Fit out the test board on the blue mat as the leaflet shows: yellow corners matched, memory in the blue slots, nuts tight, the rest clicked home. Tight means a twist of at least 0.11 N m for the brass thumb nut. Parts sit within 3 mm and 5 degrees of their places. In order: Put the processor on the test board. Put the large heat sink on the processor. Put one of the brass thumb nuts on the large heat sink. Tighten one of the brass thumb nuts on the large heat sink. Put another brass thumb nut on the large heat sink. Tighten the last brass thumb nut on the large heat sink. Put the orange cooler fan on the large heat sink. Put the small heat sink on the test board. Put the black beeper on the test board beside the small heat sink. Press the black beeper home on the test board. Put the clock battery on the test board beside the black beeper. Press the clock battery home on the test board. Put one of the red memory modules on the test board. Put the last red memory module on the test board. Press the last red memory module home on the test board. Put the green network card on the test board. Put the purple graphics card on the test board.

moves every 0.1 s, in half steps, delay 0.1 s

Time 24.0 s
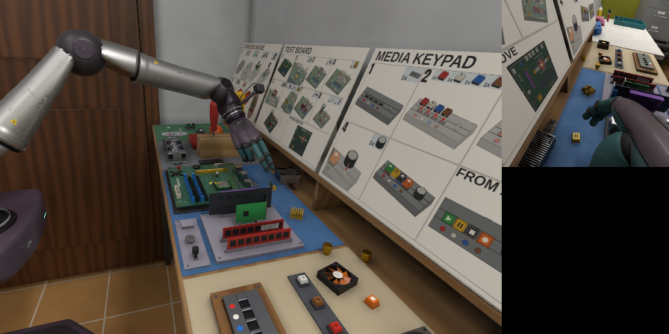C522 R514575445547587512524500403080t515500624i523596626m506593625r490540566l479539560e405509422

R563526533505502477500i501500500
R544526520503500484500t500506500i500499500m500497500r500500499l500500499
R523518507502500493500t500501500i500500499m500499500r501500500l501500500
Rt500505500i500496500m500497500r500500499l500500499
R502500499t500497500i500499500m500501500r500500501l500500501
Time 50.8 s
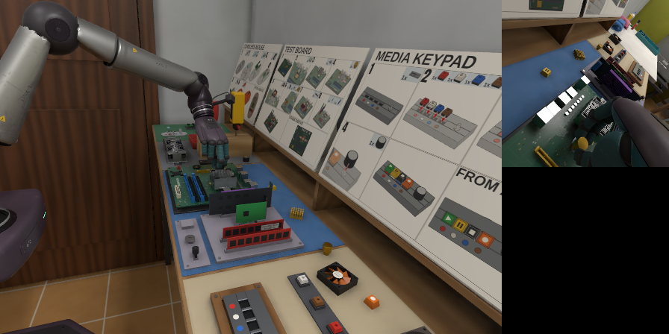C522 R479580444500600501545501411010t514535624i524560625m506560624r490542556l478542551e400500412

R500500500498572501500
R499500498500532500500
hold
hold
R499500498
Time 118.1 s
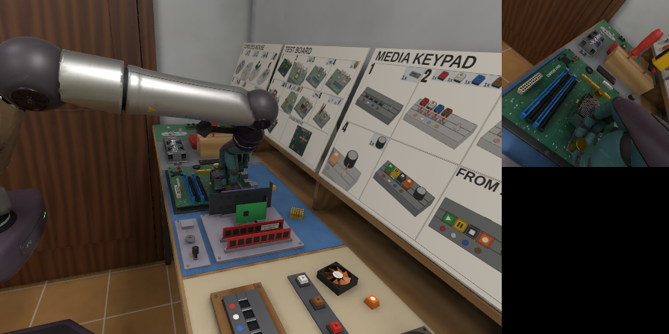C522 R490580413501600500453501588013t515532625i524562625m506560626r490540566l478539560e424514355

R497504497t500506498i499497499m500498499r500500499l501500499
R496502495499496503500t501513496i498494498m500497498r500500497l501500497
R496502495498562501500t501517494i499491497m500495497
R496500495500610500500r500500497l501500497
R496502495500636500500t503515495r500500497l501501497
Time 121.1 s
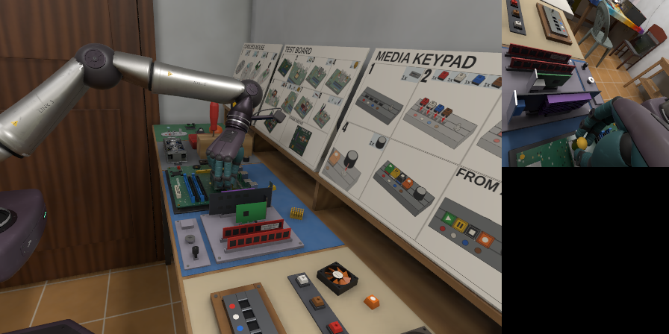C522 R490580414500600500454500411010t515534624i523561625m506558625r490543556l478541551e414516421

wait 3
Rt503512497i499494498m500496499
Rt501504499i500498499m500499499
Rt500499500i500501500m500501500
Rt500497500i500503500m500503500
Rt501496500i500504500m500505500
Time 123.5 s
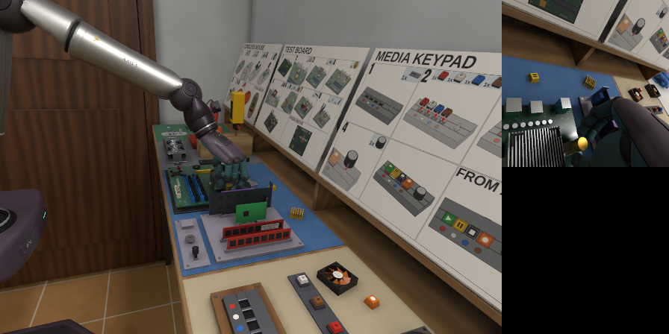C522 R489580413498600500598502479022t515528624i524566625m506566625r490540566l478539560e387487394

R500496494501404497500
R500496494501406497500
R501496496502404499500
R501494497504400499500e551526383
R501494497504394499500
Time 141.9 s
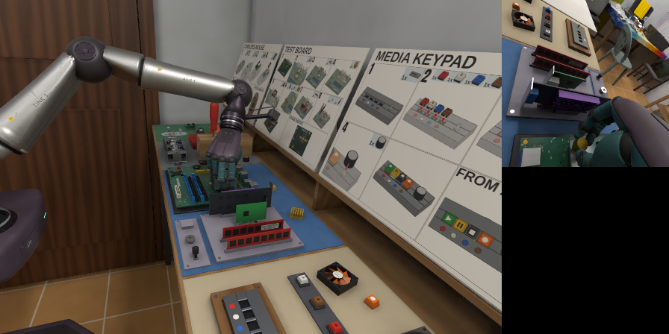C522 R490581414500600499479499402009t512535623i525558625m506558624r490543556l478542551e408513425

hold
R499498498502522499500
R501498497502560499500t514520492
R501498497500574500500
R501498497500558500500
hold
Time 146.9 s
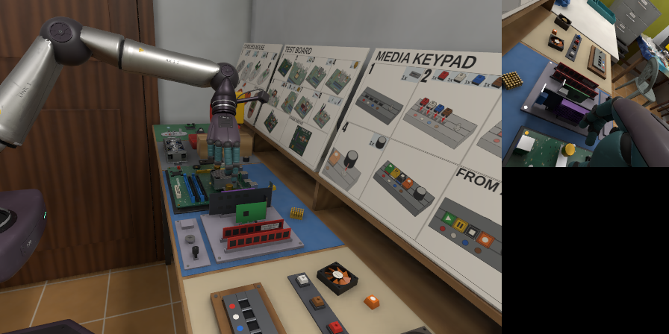C522 R490571413500600500513500401042t515511627i522585628m507552610r490540566l479539560e398504421

Rm501495474
Rt500492498i496506498m501498491
Rm501499495
Ri498500500
Rt500504501i499496501
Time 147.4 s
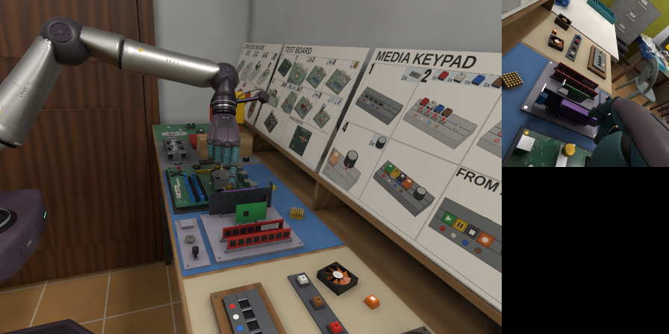C522 R490571413500600500513500401072t515488623i516606624m506543576r490540566l479539560e398504421

R505494488500498494500
R512488477500496487500t500506501i500495501
R530480449500490473500t500507502i500493502m500500499
R547476422502486460500t500504500i500496500m500501500
R562476397500482452500t500506501i500493501m500500499l500500499
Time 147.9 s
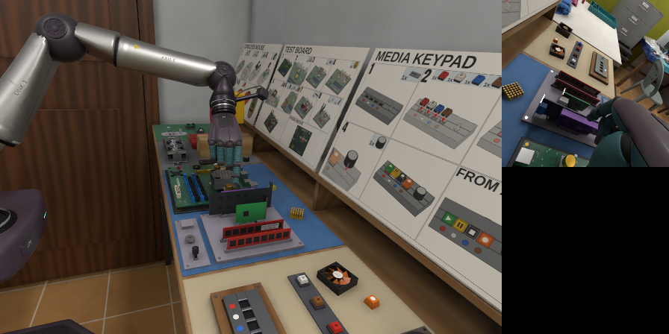C522 R493569409509600500516499401060t515495625i515598626m506543574r490540566l479539560e397502420

R571478385499480450500t500500499i500500499m500500501l501500500
R576484382496478459500t500499500i500499500m500499500
R580488380492478469500t500507501i500492501m500500498r500500498l500501499
R582494380489480478500t500503500i500497500m500501500r500500501l500501500
R584500379487480485500t500501499i500498499m500500501r500500501
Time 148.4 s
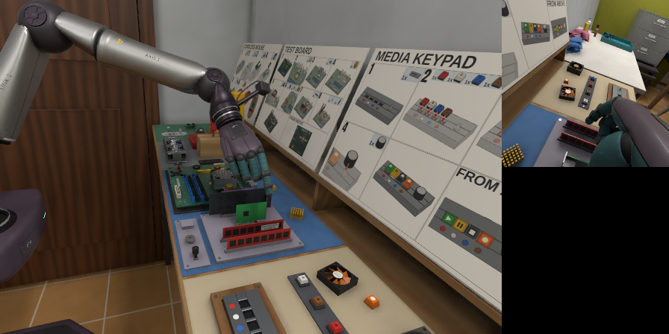C522 R510566387536593502529491405051t515501626i515590626m506543573r490540565l479539559e394497413

R584510379489480493500t500499499i500501499r500500501l500500501
R582522380493478498500t500502499i500498499
R580538382501476504500t500504500i500498500
R579552385509476508500t500504500i500496500
R576562388516476512500i500496500
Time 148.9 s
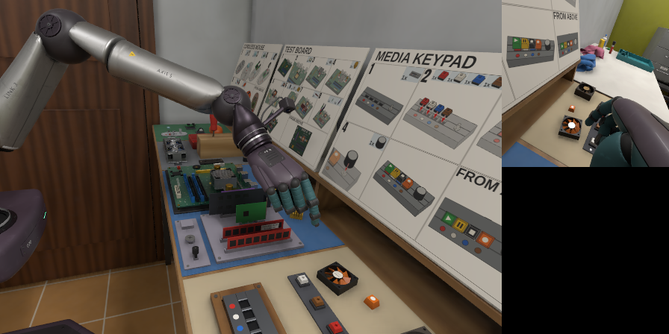C522 R527570363538592503543485411047t515504624i515588625m506543575r490540566l478539560e408501404

R572564396519476513500t500509500i500490500m500500498r500500498l501500498
R555558422516480510500t500502500i500498500m500500499r500500499l501500500
R537548453510488505500t500501500i500502500r500500501
R517530482i500505500m500500501r500500501
hold
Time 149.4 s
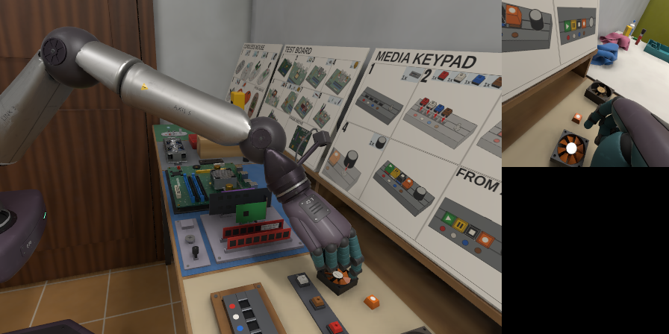C522 R539582347529594517555498417041t515508625i515584625m506543574r490540566l479539559e423509382

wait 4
R498500501
hold
R499500503
hold
hold
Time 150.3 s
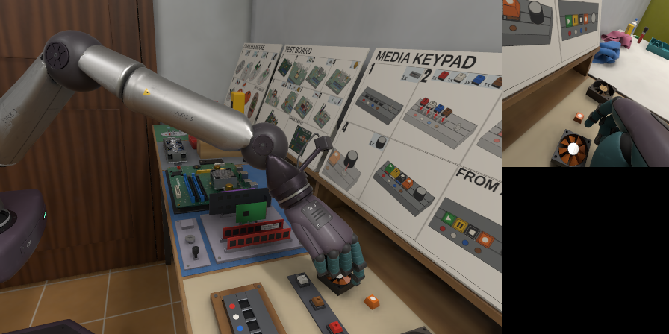C522 R540583347530594517555498417042t515508625i515586625m506543574r490540566l479539560e425510381

hold
R500508500
R503520501503498501500
R505532503
R508534504
R506526505500500500500
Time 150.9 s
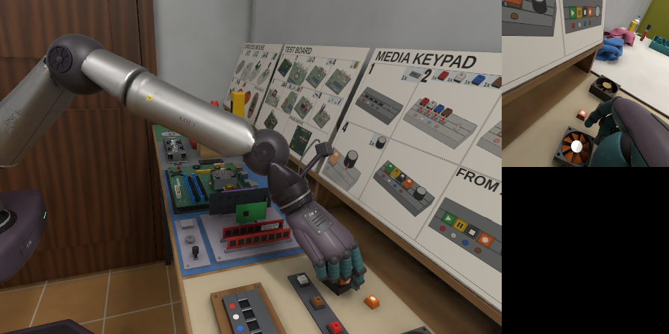C522 R540587348529594518556499417042t515508625i515586625m506543574r490540566l479539560e426512381

hold
R500504500
hold
hold
Rt500512500i500488500
R498498501
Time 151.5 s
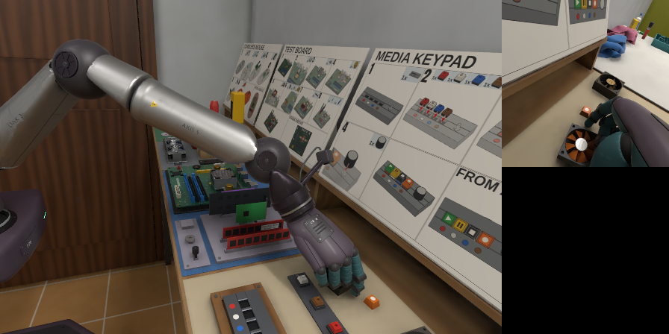C522 R541590348529594518556499417041t515508625i515585625m506543574r490540566l479539560e427514381

Rt500501500i500497500
Rt501507499i501493499m500500499r500500499l500500499
Rt501519496i502480496m500500497r500500497l500500497
Rt502531492i503470492
R497492499m500500497r500500497l501500497
R496482499t502531492i504468491m500500497r500500497
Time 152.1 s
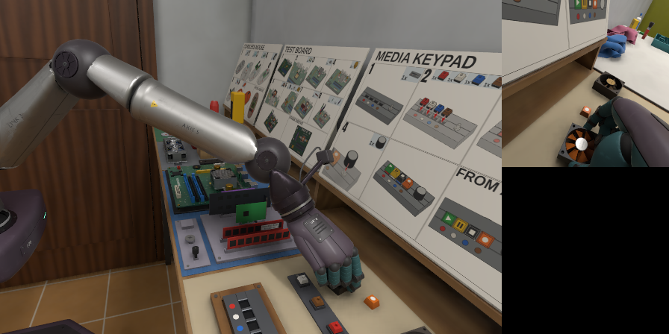C522 R541590348529594518556499417027t515518624i514576625m506543572r490540563l479540557e427514381

R492470496m500500497r500500497l500500498
R490464495t502529492i505471492m500500497r500500497l500500498
R490468495t501526494i504474494m500500497r500500497l500500498
R492480496t501523495i503477495m500500497r500501497l500501498
Rt501521496i502479496m500500497l500501498
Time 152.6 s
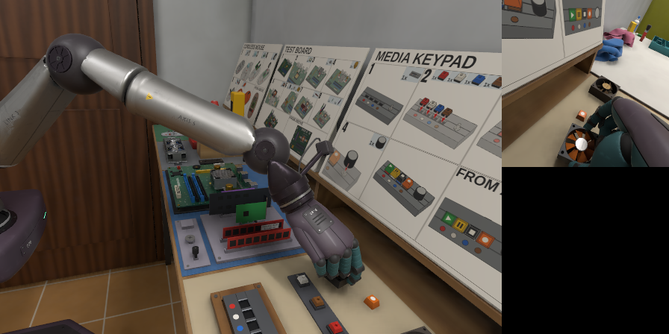C522 R540584347529594518556499417027t515517624i515576625m506543567r490540559l479540553e425511381

Rt501519496i503480496m500500497r500501498
Rt501518496i503481496m500501498r500501499l500501499
Rt501518497l500501499
R496496501t501521496i502478495m500501499r499501499
R492488507t502524495i502476494r499501499
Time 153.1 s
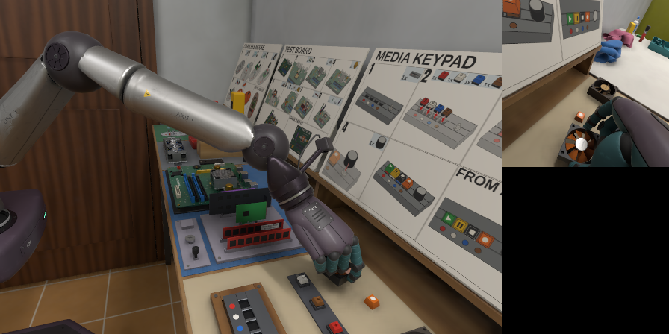C522 R540584347529594518556499417028t515517624i516576625m506544563r490541557l478541551e425511381

R485480517500502500500t502526494i502475494r500501499e484482509
R469466541500504500500r500501499e469468527
R452454568500506500500t502525494e452456547
R440444588499508498500i503476494e436450562
R431440599499510498500
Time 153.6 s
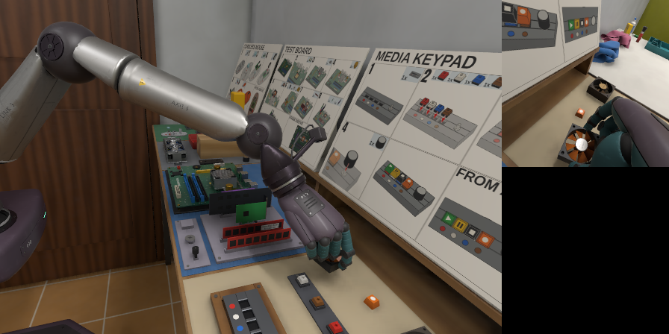C522 R536580353529594518554499416028t515517624i515576625m506545563r490542556l478542551e421506384

R427446603500510500500t502523495i503477495r500501500
R425454608500510500500
R424468610503510501500
R422478613502510499500t502522495i503478495
R422488613502510499500
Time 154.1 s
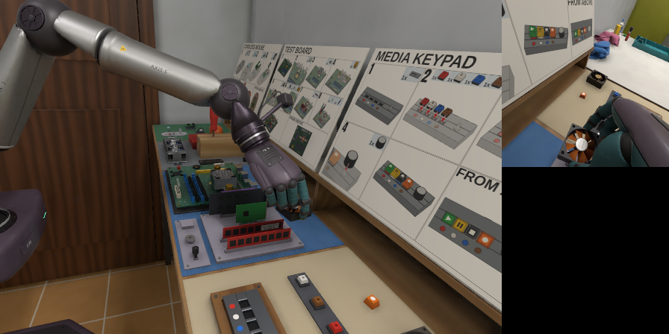C522 R521569374532594516548498413028t515517624i515576625m506545563r490543556l478542551e405497397

R422494613500510500500
R422498613501510502500
R422500613501510502500
R422504613500510500500
R422506613500510500500
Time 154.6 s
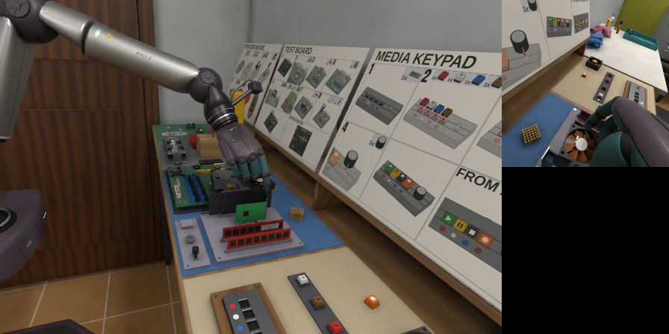C522 R505568397533593514542499409028t515517624i515576625m506545563r490543556l478542551e391493407

R421508615500508500500
R424510612502508499500
R427512603502508499500
R438516589502508499500
R456522560e489506518
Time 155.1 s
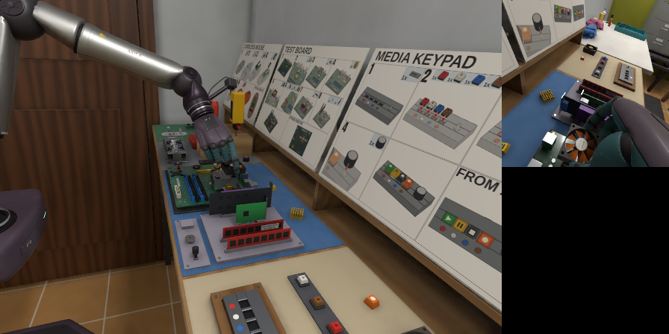C522 R489570420534593512536499407028t515517624i515576625m506545563r490543556l478542551e380492413

R477526533
R490520509
hold
hold
hold
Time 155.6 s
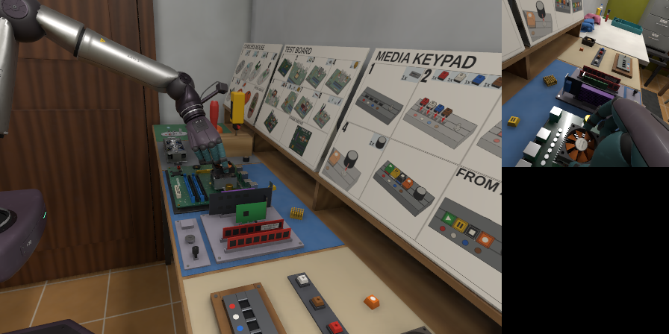C522 R484574428535593512534499406028t515517624i515576625m506545563r490543556l478542551e379493416

hold
hold
hold
R501498496
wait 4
R499498496499502503500
R499498496499504503500t503523496i502477495
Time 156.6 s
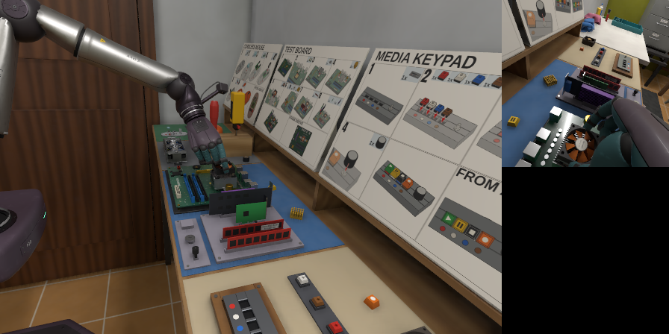C522 R484574428535593512534499406028t515517624i515576625m506545563r490543556l478542551e379493416

R499500496499504503500
R499506498
R497508499
R497510499t502521495i503479495
R497508497
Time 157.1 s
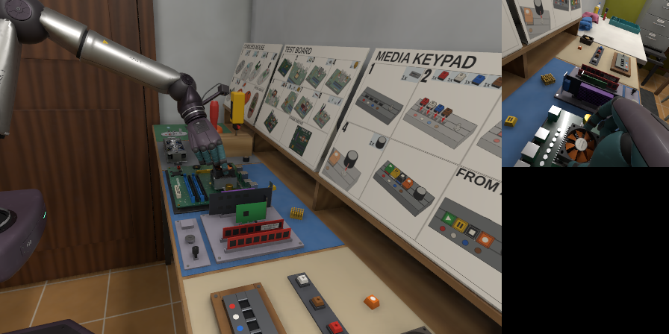C522 R484575428534594510532499405028t516517625i515576625m506545563r490543556l478542551e380494417

R499508496
Rt501522495i502478495
Rt501525494i502475494
Rt501527494i502474493
hold
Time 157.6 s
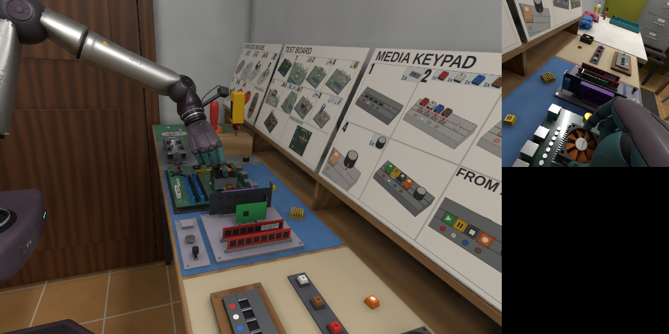C522 R484576428534594511532499405028t516517624i515576625m506545563r490543556l478542551e380494417

Rt502526494
Rt502525494i503475494
R497506499t502524495i504476495
R497512499
R499518498t502523495i503477495
R499522498t501523495
R499524498t501524495i502476494
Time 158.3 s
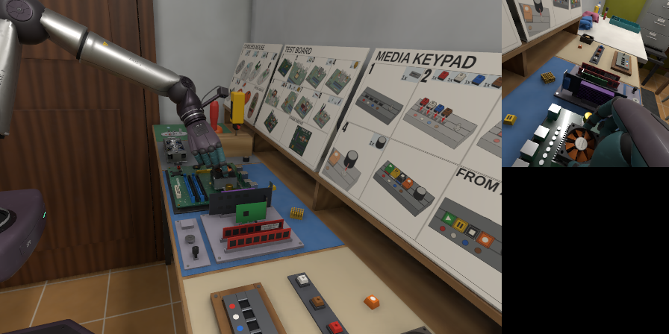C522 R484577428534593511532499405028t516517624i516576625m506545563r490543556l478542551e380494418

R499524498t501526494i502474493
R499518498t501527493i502473493
R500510500t501529493i503472493
R500502500
R500494500
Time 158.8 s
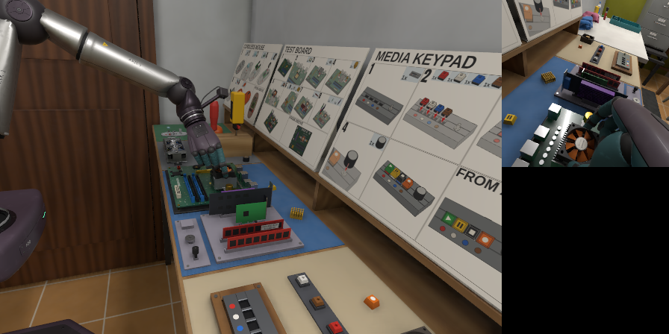C522 R484577428534593511532499405028t516517624i516576625m506545563r490543556l478542551e380494418

R499492498
R499492498t501527494i502473493
Rt502525494i502474493
Rt502524494i502476494
R499494498t502523495i502477495
Rt502522495i502478495
Rt501516497i501484497
Rt501505499i501494499
Rt501499500i501501500
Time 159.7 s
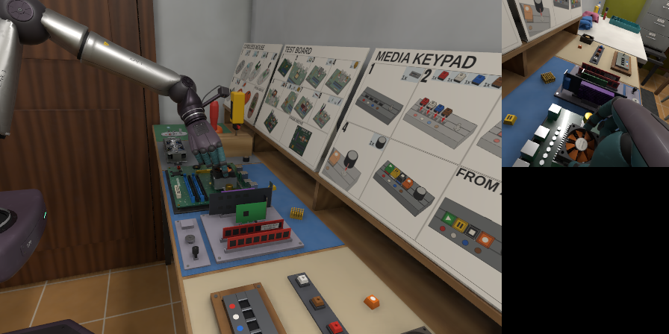C522 R484576428533594510532499405029t515517624i515577625m506545563r490543556l478542551e380494418

Rt501497500i501503500
Rt500495500i500504500
Rt500492500i500508500m500499505r500498504l500498504
Rt500494500i500505500m500499506r500499503l500499503
Rt500498500i500502500m500500506r500498506l501498506
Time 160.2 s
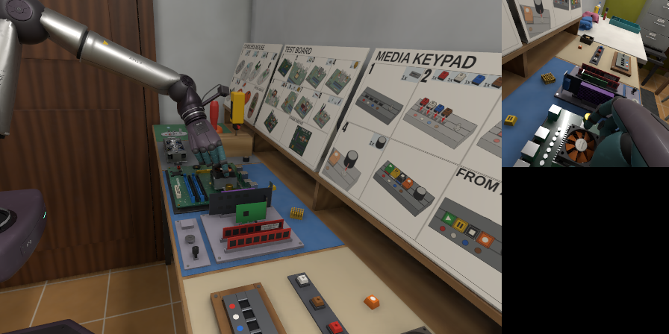C522 R484576428534594510532499405039t515510624i515584625m506544565r490542558l478540553e380494417

R499498496m500500506r500499504l501499504
R499486496m500500505r500500504l501499504
R503472495500498500500t500502500i500499500m500500504r500499504l500500503
R522452485497488503500t500507500i500494500m500500501r500499502l500500501
R545440469495478504500t500501500i500499500m500500501r500499502l500500501
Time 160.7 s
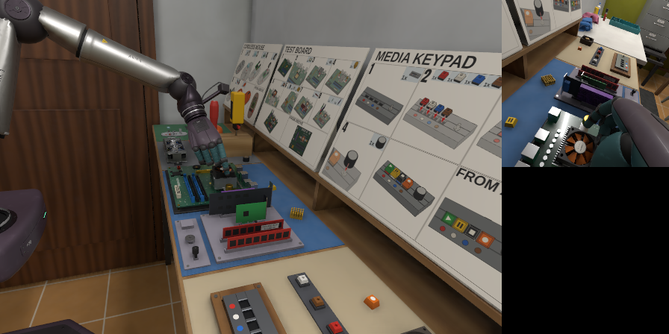C522 R485572427533594511534499406037t515511624i516583625m506544574r490540565l479539559e379493416

R571442452490466501500t500506500i500494500m500500499r500501500l500500499
R590452440485458498500t499500500i500499500m500500501r500500501l501500500
R601470435481454493500i499500500
R606484431477454488500t500499500i499501500l500500501
R608494430476454484500
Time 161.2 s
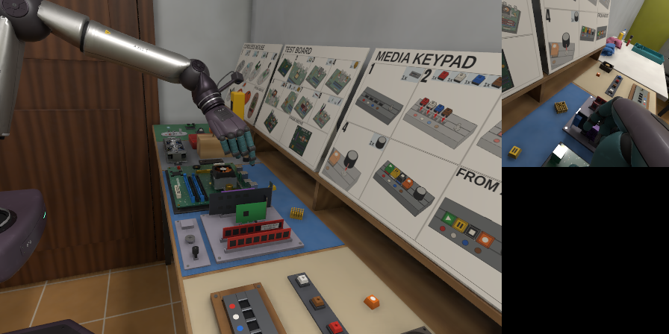C522 R500564418531595510555491417033t514513624i515580625m506544574r490540566l479539559e384492411

R609498428476454483500i500499500
R609502428478454484500t501505500i501494500m500500499r500500499l500500499
R606510429481452487500t500503500i500497500m500500499r500501500l501500500
R594534439488446502500t501509499i501492499r500500499l501500499e582518434
R576562449495444518500t500499500i500499500m500500501r500500501l501500500e594522399
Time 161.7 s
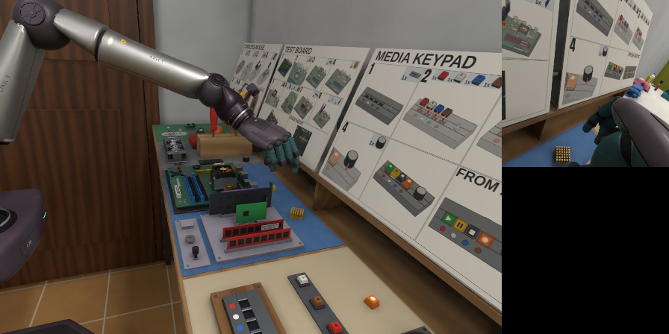C522 R525565403536593507580473446026t515518624i515575625m506544574r490540566l479539559e399496405

R552584465505444534500t499500500i500501500m500500501e596528373
R529592480511450541500t499498500l500500501e591538369
R513576494513464534500
R504556501509478520500
R499530504r500500499
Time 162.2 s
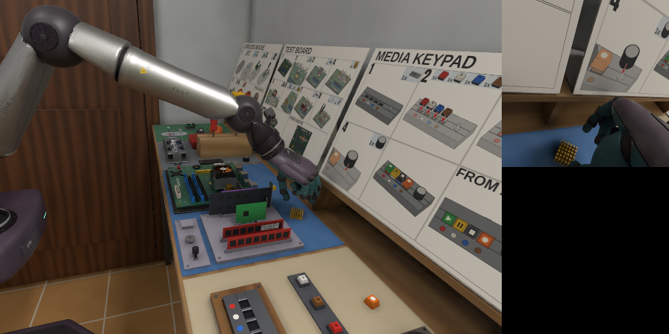C522 R532581399510598518596495473027t515518624i515576625m506544574r490540567l479539560e416502384

R499516503503496503500
hold
hold
R498498501
hold
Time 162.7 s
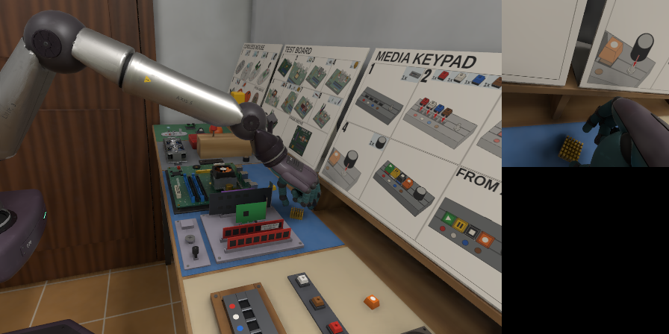C522 R531584400508598519597497475027t515518624i515576625m506544574r490540566l479539560e417503383

hold
hold
R496498501
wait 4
R501510502500502500500
R501520504
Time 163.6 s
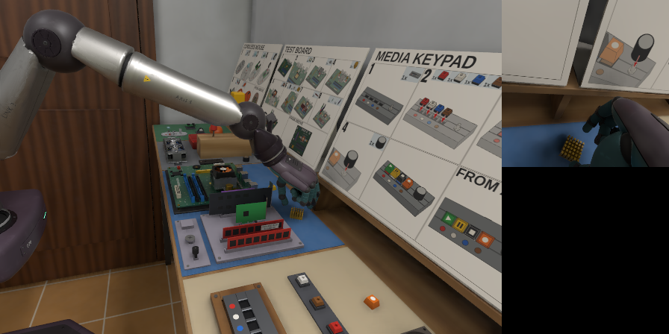C522 R531583400508598519597497475027t515518624i515576625m506544574r490540566l479539560e417503383

R502532506
R501534504
R501528504
R501516502499500498500
hold
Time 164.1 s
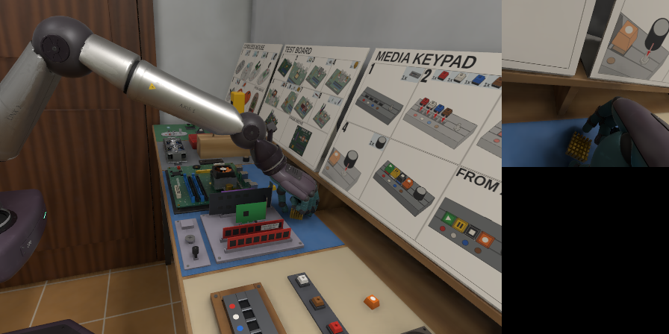C522 R532590401509598519596497474027t515518624i515576625m506544574r490540566l479539560e419505385

hold
R497500499
Rt500505500i500494500
Rt500502500i500497500
Rt501512498i501488498m500500498r500500498l500500498
Rt502524494i503479494m500500497r500500497l500500497
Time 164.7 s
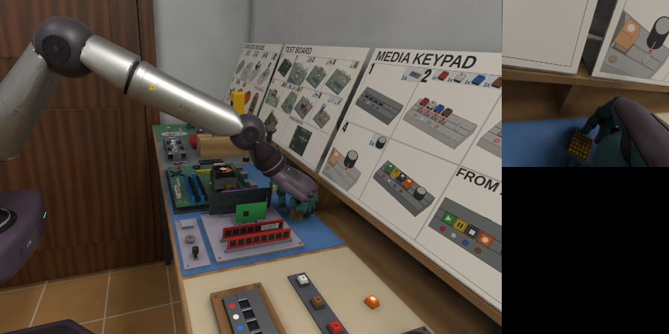C522 R532590401509598519596496474024t515519624i515573625m506544574r490540566l479539560e419505385

Rt503531490i504472490m500500497r500500497l501500497
Rt502526492m500500497r500500497l501501497
R498496501i502474491m500500497r500500497
R497488499t503526491i502474490m500500497r500500497l500500498
R497478499m500500497r500500497l500500498
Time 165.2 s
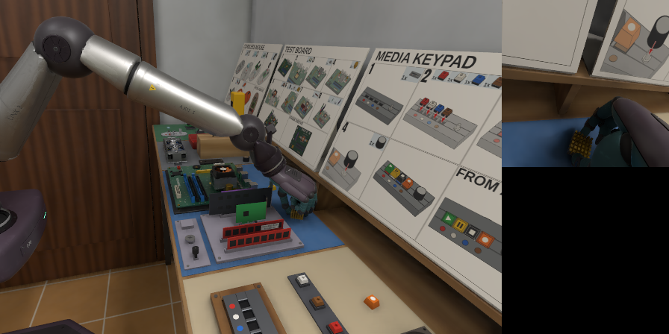C522 R532590401509598519596496474013t515527623i516566624m506544570r490540561l479540556e419505385

R496466495m500500497l500500498
R496462493m500500497r500501498l500501498
R496472495
Rm500501497r499501498l500501498
hold
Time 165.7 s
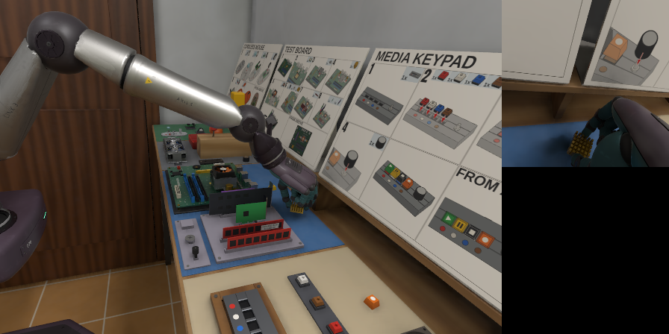C522 R531585400509598519596496474013t515527623i515566624m506544565r491541558l479540553e417504384

hold
R497484499499500496500r500502499l500501499
R495466497494498489500
R492434500488494476500
R483412505482490464500
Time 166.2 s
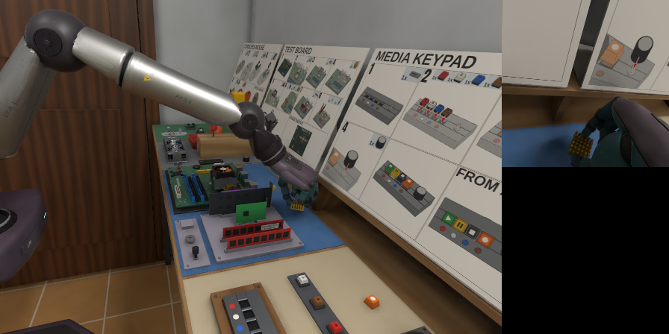C522 R532582400511598518596494474013t515527623i515566624m506545563r490542556l478542551e416503385

R457412522482484462500
R428428537486482469500
R401458552490480482500
R388478558493480492500
R381494563496478499500
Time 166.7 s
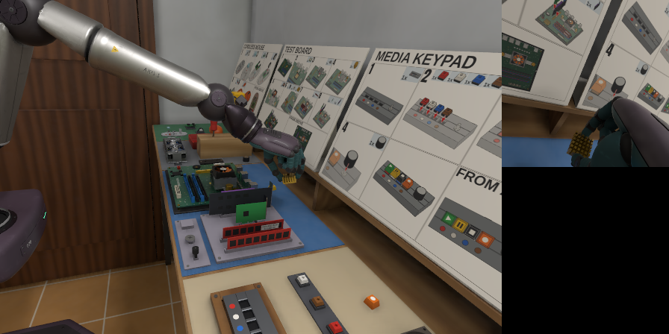C522 R523567405531595510595471486013t515527623i515566624m506545563r490543556l478542551e399492390

R379498563496478501500
R379500563497480503500
R380498565497480503500
R380500565497480503500
R380500565497478503500
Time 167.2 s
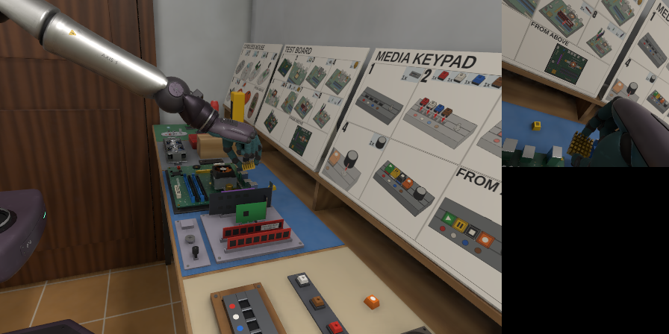C522 R498566418530595512595470501013t515527623i515566624m506545563r490543556l478542551e380485391

R380500565497478503500
R380502565497478503500
R381510563499478509500
R385522559501478516500
R397534553503478524500
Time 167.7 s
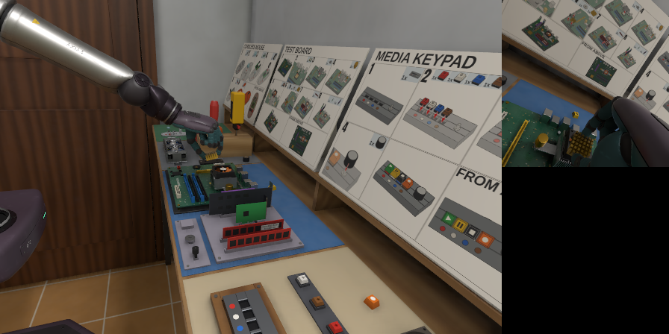C522 R474567432526596514595472516013t515527623i515566624m506545563r490543556l478542551e365482385

R411544549506478532500
R421550544508480533500
R431552541509482535500
R445550532507484529500
R464544520
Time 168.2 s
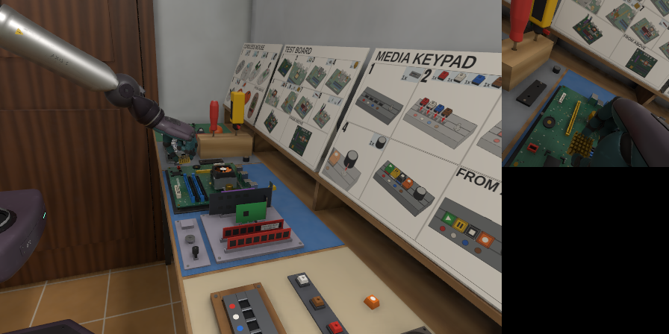C522 R454576442504598520595490529013t515527623i515566624m506545563r490543556l478542551e363482381

R482534508503494510500
hold
hold
R499500498t502527490
hold
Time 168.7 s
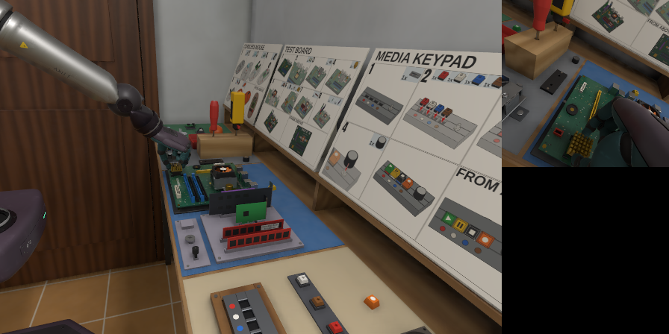C522 R449582444495598521594498534013t515527623i515566624m506545563r490543556l478542551e366482384

hold
hold
hold
R501500497
hold
hold
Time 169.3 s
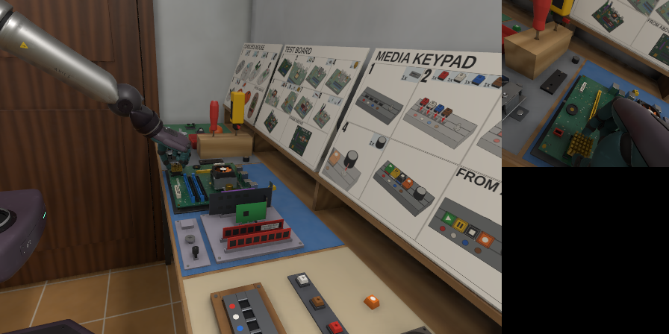C522 R449582444494598522594498534013t514527623i515566624m506545563r490543556l478542551e366482384

hold
R497502497502502499500
R497508497
R497512497
R499512498500502500500
R499512498e510500499
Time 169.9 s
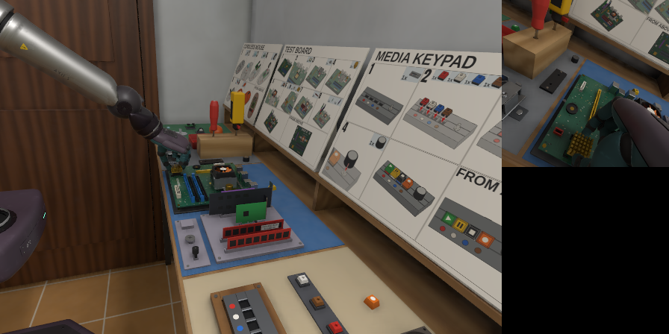C522 R449584444495597522594498533013t514527623i515566624m506545563r490543556l478542551e366482384

R499510498
hold
hold
hold
hold
